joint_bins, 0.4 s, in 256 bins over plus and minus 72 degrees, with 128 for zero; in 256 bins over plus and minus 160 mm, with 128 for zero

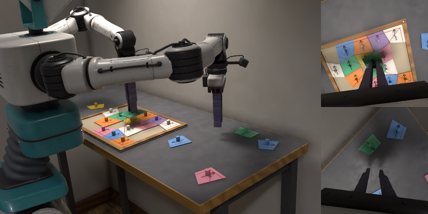R joints 95 44 -96 82 -86 88 -95, 533 -274 57, -1 0 -100, -73 -68 0, 32. L joints 107 16 -104 107 -76 78 -96, 373 20 69, 0 1 -100, -6 -100 -1, 12. Torso joints 330. Base. Camera -228 -1142 515, 50 80 -33, 83 -55 -8

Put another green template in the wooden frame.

126 130 129 96 127 130 96 64 124 100 133 112 129 128 134 0 128 128 128 128
